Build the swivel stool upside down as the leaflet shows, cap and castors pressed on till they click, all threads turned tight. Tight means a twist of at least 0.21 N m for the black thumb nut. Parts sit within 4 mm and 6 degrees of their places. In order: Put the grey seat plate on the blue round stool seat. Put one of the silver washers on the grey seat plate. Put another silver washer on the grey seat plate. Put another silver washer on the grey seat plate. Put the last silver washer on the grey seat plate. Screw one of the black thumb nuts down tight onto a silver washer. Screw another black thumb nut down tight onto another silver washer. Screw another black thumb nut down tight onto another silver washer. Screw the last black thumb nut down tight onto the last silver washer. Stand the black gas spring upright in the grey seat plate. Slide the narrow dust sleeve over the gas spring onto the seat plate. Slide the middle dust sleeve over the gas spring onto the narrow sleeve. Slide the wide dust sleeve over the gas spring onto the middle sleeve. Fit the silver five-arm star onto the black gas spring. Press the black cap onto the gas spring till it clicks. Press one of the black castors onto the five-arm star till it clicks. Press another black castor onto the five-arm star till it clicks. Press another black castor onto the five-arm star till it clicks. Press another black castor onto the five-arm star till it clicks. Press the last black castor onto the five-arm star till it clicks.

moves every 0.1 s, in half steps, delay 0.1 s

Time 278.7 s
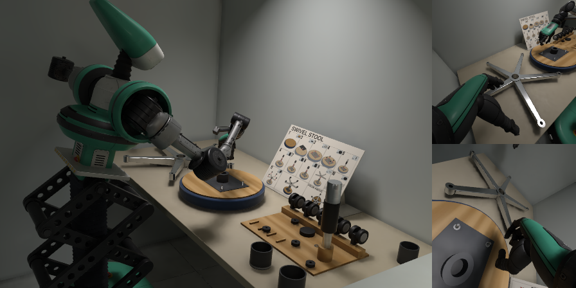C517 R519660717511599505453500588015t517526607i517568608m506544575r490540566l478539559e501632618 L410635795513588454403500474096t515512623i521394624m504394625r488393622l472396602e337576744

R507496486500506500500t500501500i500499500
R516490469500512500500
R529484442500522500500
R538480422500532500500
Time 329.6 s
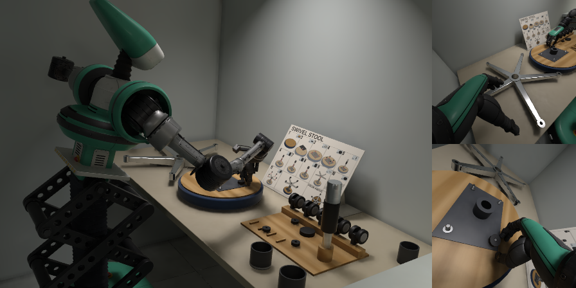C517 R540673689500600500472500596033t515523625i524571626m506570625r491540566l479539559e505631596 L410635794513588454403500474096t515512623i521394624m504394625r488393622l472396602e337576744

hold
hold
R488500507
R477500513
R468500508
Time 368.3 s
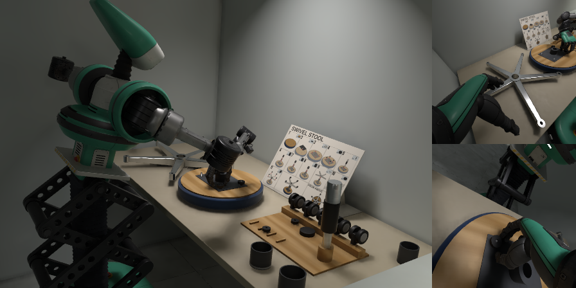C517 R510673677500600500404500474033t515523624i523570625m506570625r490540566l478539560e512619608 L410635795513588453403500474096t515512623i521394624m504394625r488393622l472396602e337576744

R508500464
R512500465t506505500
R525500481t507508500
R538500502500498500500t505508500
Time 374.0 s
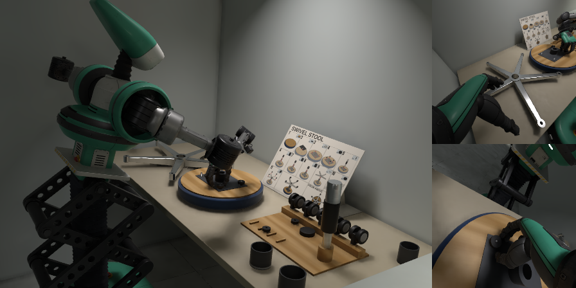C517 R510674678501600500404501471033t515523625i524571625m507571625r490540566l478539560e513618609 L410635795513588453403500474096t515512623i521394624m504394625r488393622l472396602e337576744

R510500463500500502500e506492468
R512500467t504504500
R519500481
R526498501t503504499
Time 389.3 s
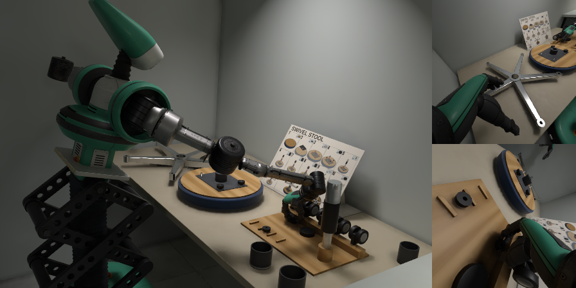C517 R581687633520596522431498572020t514529624i524565627m507562624r490540559l479540553e514615593 L409635794513588454403500474096t515512623i521394624m504394625r488393622l472396602e337576744

R494470506498498498500
R483450525500494498500t502514496i498489496m499495498r500501498l500501499
R466434546500490500500t503512497i498490497m499497499e494490454
R455422562500488500500t503513497m500496499r499501499e496484462
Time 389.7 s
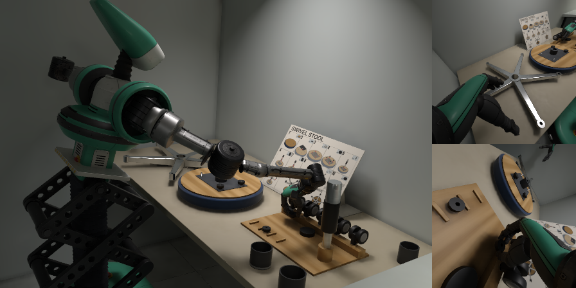C517 R579680636521596521429500570020t513528624i524564626m506562624r490542557l478542551e513616585 L410634794513588454403500474096t515512623i521394624m504394625r488393622l472396602e337576744

R446420575500484500500r499502499e499484476
R438426583500482500500t503515496i498489497
R433440592500480502500t503517495i498488496m499495498
R429452600500478502500t503518495m499494498
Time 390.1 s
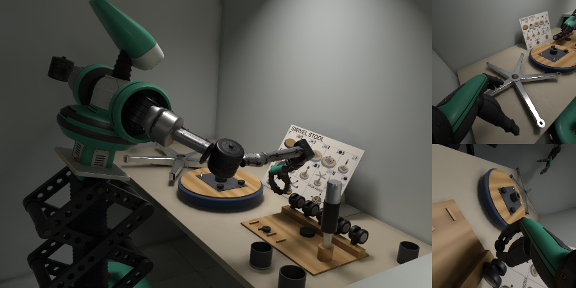C517 R567664652519596522421501562021t514528624i524564626m506562625r490543556l478542551e513613579 L410634794513588454403500474096t515512623i521394624m504394625r488393622l472396602e337576744

R427468604500478502500t502515496i498489496m500496498
R425482604500480500500t502512497i499490497m500497499e509506550
R423492606500480500500e507506556
R423498606500482500500e503508564
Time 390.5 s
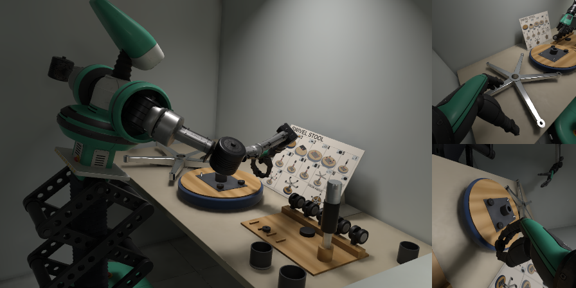C517 R551658674516596525413501549021t514528624i525564626m506562625r490543556l478542551e514614587 L410635794513588454403500474096t515512623i521394624m504394625r488393622l472396602e337576744

R423504606502482502500e500510572
R425506606502480500500
R425512606500478500500
R425516606500476500500t502513496
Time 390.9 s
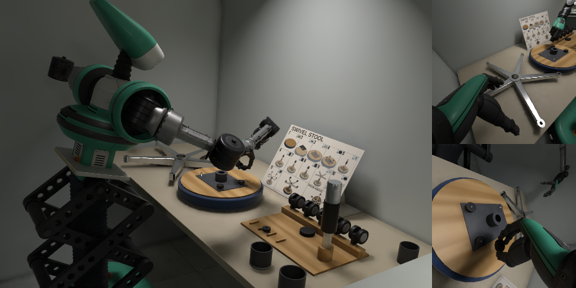C517 R534659696512596527407501536020t514528624i525564626m506562625r490543556l478542551e514615603 L410634794513588454403500474096t515512623i521394624m504394625r488393622l472396602e337576744

R429522598500478500500t502515496i497489497m500496498
R436524589502480500500t503517496i497488497m500495498
R451524569502486498500t503517495i498487496
R470524542500492498500i498487496
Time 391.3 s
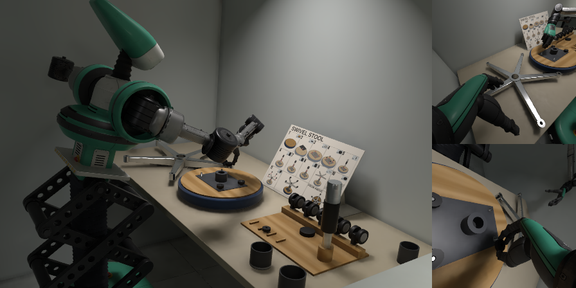C517 R520664717507596528402501521020t514528624i524564627m506562624r490543556l478542551e509616623 L410635794513588454403500474096t515512623i521394624m504394625r488393622l472396602e337576744

R487518517500496500500
R496508504t502512497i498490497m500497499
R500502500502500500500
R500500500
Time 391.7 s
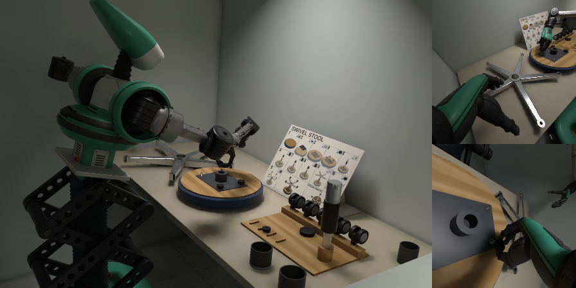C517 R517667720506596528402501518020t514528624i525564626m506562625r490543556l478542551e506616630 L410634794513588454403500474096t515512623i521394624m504394625r488393622l472396602e337576744

hold
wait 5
R492502500
R484506499
R484510499e502502494
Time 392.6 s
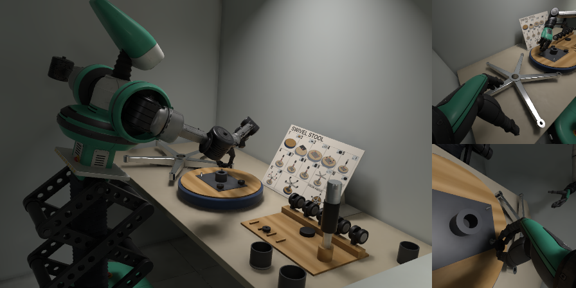C517 R517667720507596529402501518020t514528624i525564626m506562625r490543556l478542551e506616629 L410635794513588454403500474096t515512623i521394624m504394625r488393622l472396602e337576744

R490510499e502500496
R496506500
hold
Rt504513497
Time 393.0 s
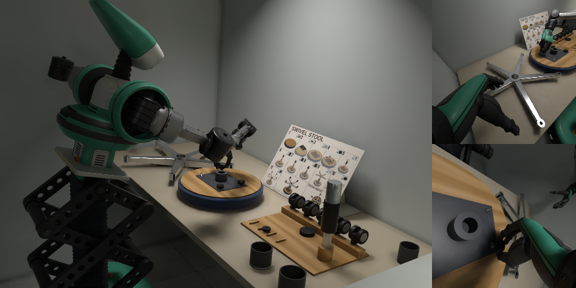C517 R514669720507596529402501518020t514528624i525564626m506562625r490543556l478542551e506617628 L409635794513588454403500474096t515512623i521394624m504394625r488393622l472396602e337576744

Rt504515496i497489496m500496498
Rt504518495i497487496m500495498
R500506500
R500510500
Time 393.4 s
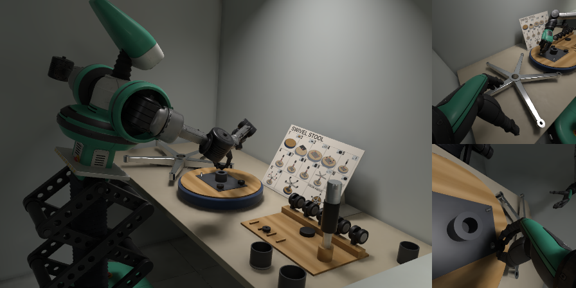C517 R514669720507596529402501518020t514527624i524563626m506561624r490543556l478542551e506617628 L410635794513588454403500474096t515512623i521394624m504394625r488393622l472396602e337576744

R500514498
R500500500
hold
R502494502
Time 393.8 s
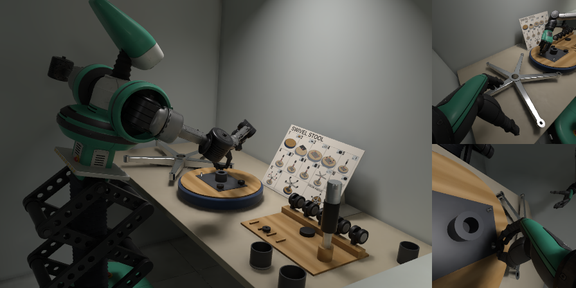C517 R514670720507596529402501518020t514528624i524564626m506561624r490543556l478542551e506617628 L409635794513588454403500474096t515512623i521394624m504394625r488393622l472396602e337576744

hold
hold
hold
Rt503516496i498487496m500497499
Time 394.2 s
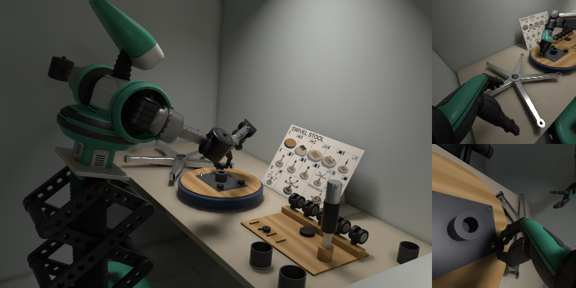C517 R514669720507596529402501518020t515528624i524564626m506561624r490543556l478542551e506617628 L410634794513588454403500474096t515512623i521394624m504394625r488393622l472396602e337576744

R500500498t502512497i498489497m500499500
R500504498
R500506498
R500506500m500498499
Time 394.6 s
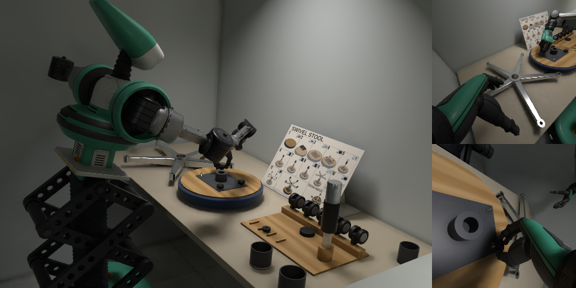C517 R514670720507596529402501518020t515528624i524564627m506561624r490543556l478542551e506617628 L410634794513588454403500474096t515512623i521394624m504394625r488393622l472396602e337576744

R500504500
R500506500
Rt502514496i498488496
Rt502516496i498487496m500497499
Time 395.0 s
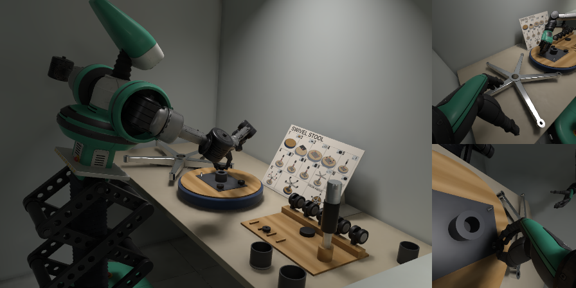C517 R514670720507596529402501518020t515528624i524564627m506561624r490543556l478542551e506618628 L409634794513588454403500474096t515512623i521394624m504394625r488393622l472396602e337576744

Rt503517495m500496499
Ri498487496
hold
Rt503517495
